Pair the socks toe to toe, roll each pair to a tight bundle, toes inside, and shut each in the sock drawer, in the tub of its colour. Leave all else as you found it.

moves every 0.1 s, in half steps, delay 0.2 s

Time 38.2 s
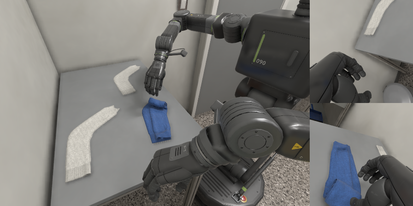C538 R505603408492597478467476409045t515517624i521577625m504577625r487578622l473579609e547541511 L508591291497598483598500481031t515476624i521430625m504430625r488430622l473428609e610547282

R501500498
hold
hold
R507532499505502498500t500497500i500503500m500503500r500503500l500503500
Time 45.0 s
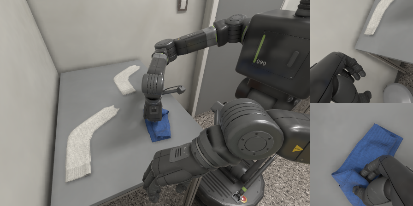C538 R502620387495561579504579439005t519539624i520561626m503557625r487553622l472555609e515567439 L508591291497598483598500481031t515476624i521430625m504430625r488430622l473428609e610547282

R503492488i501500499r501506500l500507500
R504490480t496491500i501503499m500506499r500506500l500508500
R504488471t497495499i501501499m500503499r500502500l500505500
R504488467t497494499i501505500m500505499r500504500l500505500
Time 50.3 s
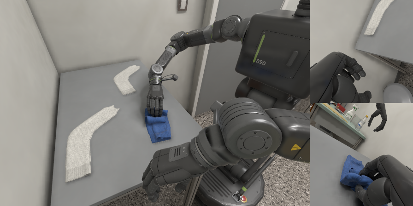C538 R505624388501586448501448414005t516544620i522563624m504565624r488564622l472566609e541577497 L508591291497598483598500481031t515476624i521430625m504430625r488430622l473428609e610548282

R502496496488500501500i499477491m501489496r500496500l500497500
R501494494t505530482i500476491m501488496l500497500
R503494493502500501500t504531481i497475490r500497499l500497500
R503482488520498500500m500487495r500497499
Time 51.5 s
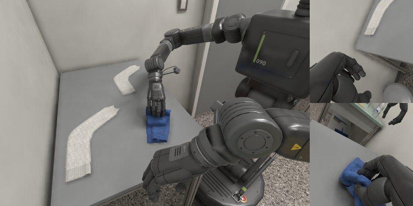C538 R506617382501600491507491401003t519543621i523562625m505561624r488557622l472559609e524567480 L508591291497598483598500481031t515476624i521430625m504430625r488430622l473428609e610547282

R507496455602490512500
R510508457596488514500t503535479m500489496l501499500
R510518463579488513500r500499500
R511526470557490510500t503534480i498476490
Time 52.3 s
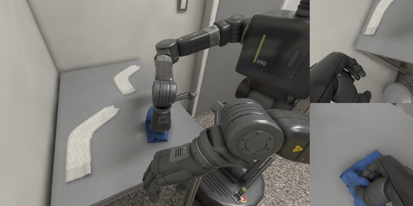C538 R507619371484561578512579440003t518541623i522561625m504558624r488555622l473557609e516564424 L508591291497598483598500481031t515476624i521430625m504430625r488430622l473428609e610547282

R502494496t497490501i499503500m500505501r500509500l500507500
R505492489t496490501r500506500l500506500
R506490481t497488501i499506500m501506501r500506500l500506500
R508490473i500504500
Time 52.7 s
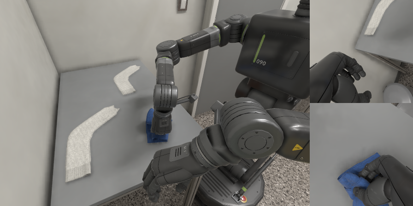C538 R507620370483562577513579440012t516534624i521562625m504562625r488562622l473563609e516564423 L508591291497598483598500481031t515476624i521430625m504430625r488430622l473428609e610547282

R510488467t500496500i500504500m500504500r500504500l500505500
R510486463e509486460
R510482463
R506472476486500498500t500496500i500505500m500504500r500505500l500504500
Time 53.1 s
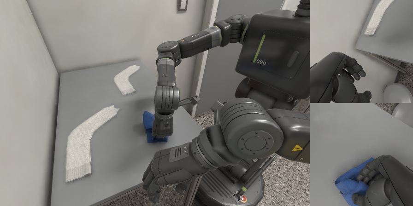C538 R509618365483562577513579440026t514525624i521567625m504567625r488568622l473569609e518563417 L508591291497598483598500481031t515476624i521430625m504430625r488430622l473428609e610547282

R500452504458500492500t500491500i500510500m500509500r500510500l500509500
R494440533430502485500
R490442552414502482500i500505500r500505500
R488454562408502481500m500502500
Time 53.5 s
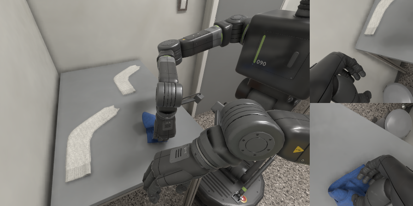C538 R509612361485574565515567427039t515520624i521574625m504574625r488575622l472577610e514561428 L508591291497598483598500481031t515476624i521430625m504430625r488430622l473428609e610547282

R488466567408502481500
R488474567410502480500
R490478563414502482500e567520670
R488482552430504486500e562508628
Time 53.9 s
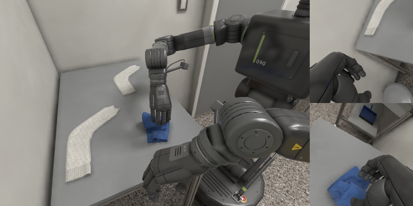C538 R507605370498599510520510403045t515517624i521577625m504577625r488578622l472579609e518568467 L508591292497598483598500481031t515476624i521430625m504430625r488430622l473428609e610548282

R492490529459504493500
hold
hold
hold
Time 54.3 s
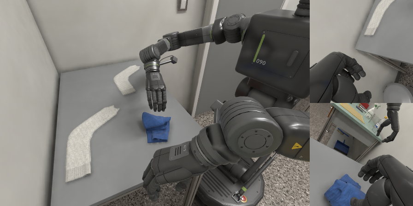C538 R506602377505595471518470406045t515517624i521577625m504577625r488578622l472579609e526569484 L508591292497598483598500481031t515476624i521430625m504430625r488430622l473428609e610547282

hold
hold
hold
R501532503500508500500t500496500i500503500m500503500r500503500l500504500
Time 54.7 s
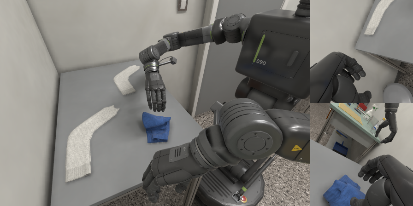C538 R506602377505595471518470406045t515517624i521577625m504577625r488578622l472579609e526569484 L508591291497598483598500481031t515476624i521430625m504430625r488430622l473428609e610547282

R498568505498518499500
R499588508498522499500m500503500
R498582505497518501500
R501566503499510502500
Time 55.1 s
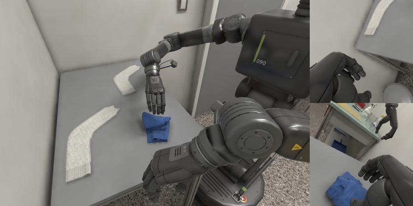C538 R505611377504595470510470405051t514514624i521580625m504580625r487580622l472583609e529572486 L508591291497598483598500481031t515476624i521430625m504430625r488430622l473428609e610547282

R502548501499504502500t501503500i500498500m500498500r500498500l500498500
R501524498497502501500t501509500i500496500r500494500l500494500
R502510496494502499500t500503500i500498500r500498500l500499500
R502502496494500499500t500505500i500497500m500498500r500495500l500496500
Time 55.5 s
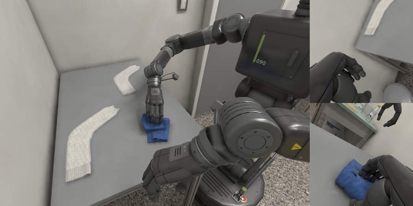C538 R504623378501595469504468405050t515514624i521579625m504580625r487580622l472582609e531576486 L508591291497598483598500481031t515476624i521430625m504430625r488430622l473428609e610547282

R503502497494500499500t501520496i500488499m500493499r500495500l500495500
R504502495491500500500t503537488i500479496m500489498
R502502495489500500500t505542481i499474493m501485496r500495500l500495500
R503502497489498500500t504529486i499479493m501487497r500493500l500494500
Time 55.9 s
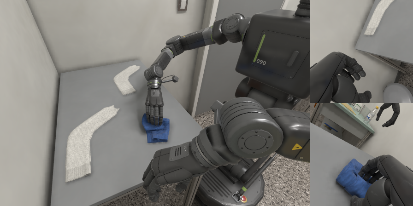C538 R504623377501593464504464407029t515529623i521572625m504575625r487575622l472576609e532577487 L508591291497598483598500481031t515476624i521430625m504430625r488430622l473428609e610547282

R503502497489498500500t503517493i499481495r500492500l500493500
R503502497487500499500t502515494m500490498r500493500l500494500
R502502495486500498500t503519491i500479494m500489497r500493499l500495500e510516502
R502504495483500499500t502518492i500480494m500489498r500494499l500496500
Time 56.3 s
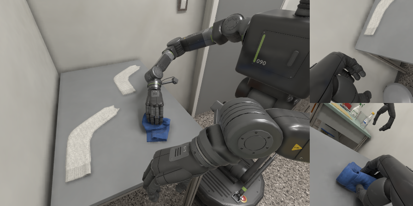C538 R504623376502590456504456410010t516543619i521568625m504568624r487569622l472568610e534580487 L508591291497598483598500481031t515476624i521430625m504430625r488430622l473428609e610547282

R504504495480500500500t503521490i499478493m500489497r500494499
R503504497477500498500t503527486i498475491m500487496
R503504497474500499500t504528484i499474490m501486495r501495499l500498500
R504504495477500498500t504528484i500473490r501495499
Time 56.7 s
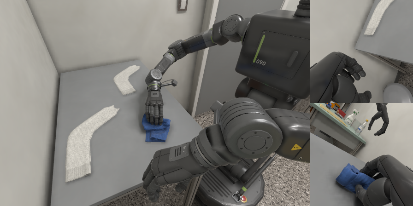C538 R504623375502584445504445416008t517543619i521567626m504567625r487565622l472564610e538586487 L508591291497598483598500481031t515476624i521430625m504430625r488430622l473428609e610548282

R502502495481500498500t504528484i499472489m501485494r501494499l501498500
R502498495489500500500r501492497
R503494493500500500500t503529483i496472489m500484494r501491497l500498500
R505482485522498501500
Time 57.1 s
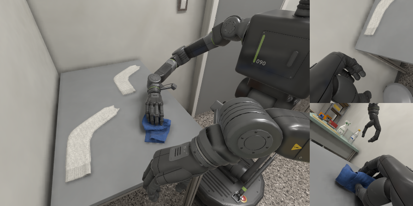C538 R504624374503575434503434425007t518544619i522567626m505567626r487564623l472562610e543593486 L508591291497598483598500481031t515476624i521430625m504430625r488430622l473428609e610548282

R505468478543496502500
R504462476559496504500t504530482i503471489m501485494l500499500e416402478
R505464474566498503500r500495498e423422451
R504468471573500504500
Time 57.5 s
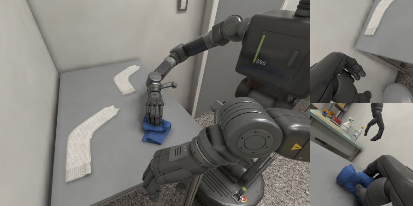C538 R505620371503586448505448415006t517543620i516566626m504564625r488559621l472560609e532580484 L508591291497598483598500481031t515476624i521430625m504430625r488430622l473428609e610548282

R503472469579500504500t501533480m500485494l500499500
R503478460593498508500
R503484453605498509500r501496499l500498500
R504494451609498511500t501535480
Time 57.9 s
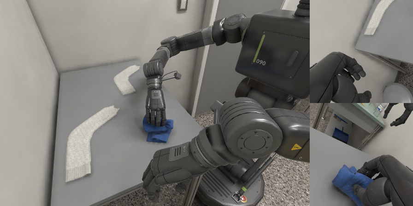C538 R505616367501600497507497400007t521541622i526564626m505562625r487557620l472559609e518571463 L508591291497598483598500481031t515476624i521430625m504430625r488430622l473428609e610547282

R508504453605496509500t500534481i493476490m500487495e497440274
R509516460588496508500t500533482i493477491m500488495
R508520466565496507500t500530484i497478492m500489496l500499500
R507528475535496505500t500527487i503479493m500491497r500499500
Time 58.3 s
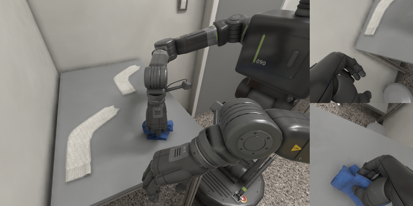C538 R505616361494577563507563423006t519540623i519563625m505560625r488555620l472557609e516561421 L508592291497598483598500481031t515476624i521430625m504430625r488430622l473428609e610548282

R505526483t500525488i502480493m500492497
Rt497517493i499486495m500495498r499502501l500502500
R503502499t496502499i499495498m500500499r499506501l500506500
R502494496t495491501i500502499m500505500r499510501l500507500
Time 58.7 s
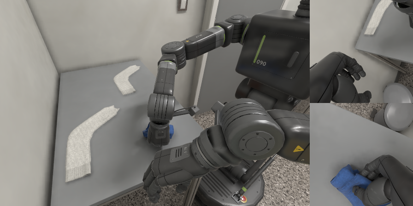C538 R506620356491561579506579439007t520539623i521562626m504559625r488555620l472556609e521561408 L508591291497598483598500481031t515476624i521430625m504430625r488430622l473428609e610547282

R504492491t495493501i500500499m500503500r500506500l501506500
R505492483t495489501i500505500m500507501r500507500l500508500
R505490474t497493500i500503500m500503500r500503500l500505500
R504488467t498492500i500505500m500505500r500505500l500506500
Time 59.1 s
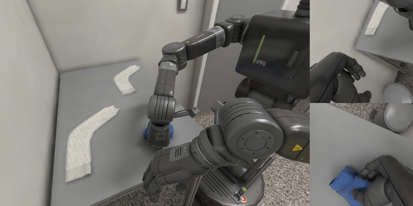C538 R506619355491561578506579439018t516530624i521563625m504563625r487563621l472564610e522561406 L508591291497598483598500481031t515476624i521430625m504430625r488430622l473428609e610547282

R505486465t500498500
R506482466t501500500m500502500
R506476472494498499500t501499500i500503500m500503500r500504500l500504500
R501466492475498498500t501493500i500508500m500508500r500509500l500509500
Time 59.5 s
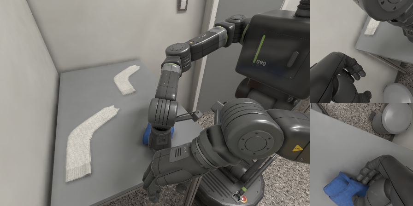C538 R507617348491561578506579439031t514523625i521569625m504569625r487569621l472571610e526559398 L508591291497598483598500481031t515476624i521430625m504430625r488430622l473428609e610547282

R498456514456500496500
R494452533442502494500e434502635
R496456544430502491500e444516667
R497460556417500490500
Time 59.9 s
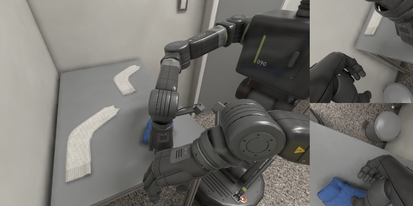C538 R507611346492576565508565425043t515518625i521576625m504576625r487577621l472579610e518558413 L508591291497598483598500481031t515476624i521430625m504430625r488430622l473428609e610547282

R497468562411500489500
R495472566409502488500
R495478566411502489500
R494482558423502492500
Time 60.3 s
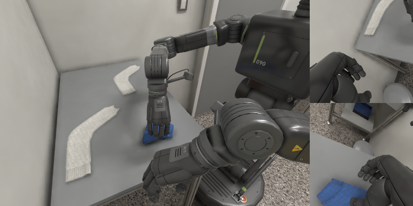C538 R506605354498599514511514402045t515517625i521577625m504577625r487578621l472580610e515567452 L508591291497598483598500481031t515476624i521430625m504430625r488430622l473428609e610548282

R495490537451500496500
hold
R501500498496500498500
hold
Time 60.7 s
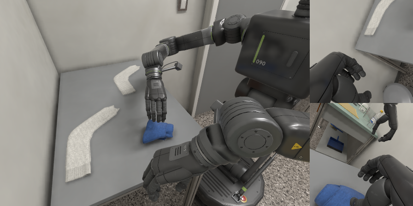C538 R505602363502596471511471405045t515516625i521577625m504577625r487578621l472580610e522573472 L508591292497598483598500481031t515476624i521430625m504430625r488430622l473428609e610548282

hold
hold
hold
hold
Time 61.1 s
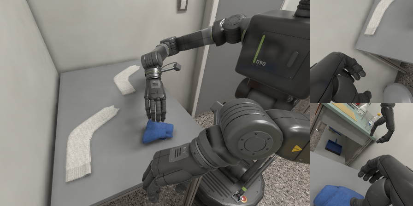C538 R505602362503595470510470405045t515516625i521577625m504577625r487578621l472580610e522573472 L508591291497598483598500481031t515476624i521430625m504430625r488430622l473428609e610548282

R503498499
R502500505503504499500t500503500r500498500l500498500 L503502493499504502500
R502504525507514499500t501508499i500498500m500498500 L504514471496512505500
R501510548513526499500t500502500i500500501m500499500 L506530446492522508500
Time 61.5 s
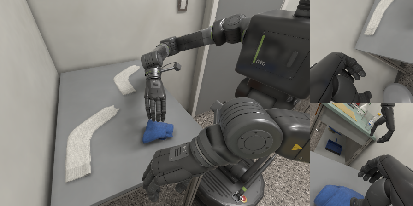C538 R505602362503596471509471405045t515517625i521577625m504577625r487578621l472580610e522573473 L508591291496598483598500480031t515476624i521430625m504430625r488430622l473428609e610548282

R499518572519536497500t500499500i500499500m500498500 L508546423491534511500
R498522584524544495500i500499500 L508554407487540514500
R497524591527548494500 L510560399485544513500
R497522586524548495500 L508558403485542513500
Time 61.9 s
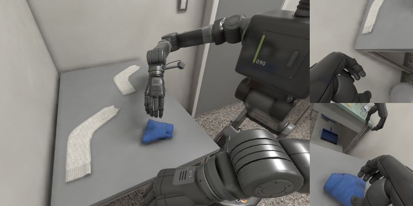C538 R504606376499598482487482403041t515519624i521576625m504575625r487576621l472578610e525568483 L508600277486597478592504461031t515476624i521430625m504430625r488430622l473428609e614555281

R497520575521542496500 L507550416488538512500
R499514556516530498500 L506538437489528510500
R500506530510516498500 L505520465492518508500
hold
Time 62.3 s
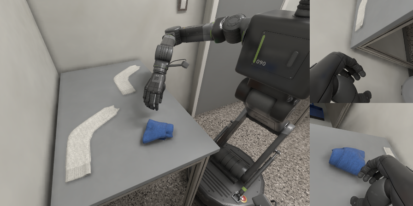C538 R503610391499600497460496409041t515519624i521575625m504575625r487576621l472578610e529563492 L509610260473593476579508439031t515476624i521430625m504430625r488430622l473428609e610562285

L501496498
hold
hold
hold
hold
